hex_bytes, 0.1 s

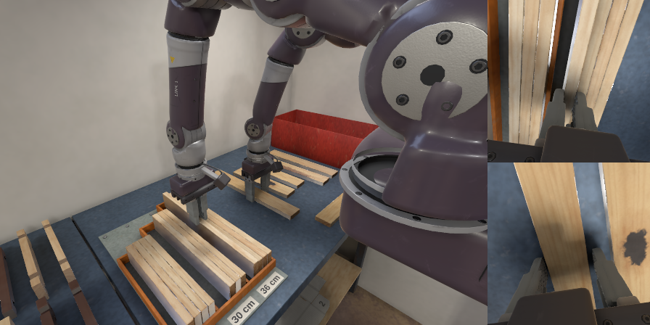R 37 442 672, 0 100 0, 72 0 70, 58. L -119 390 492, 1 100 3, 70 -3 71, 13. Base. Camera 456, -1 44 90, 100 2 0

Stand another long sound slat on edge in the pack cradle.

7FE8048017FF7FD7E4D037FE804808800800800B28800800800
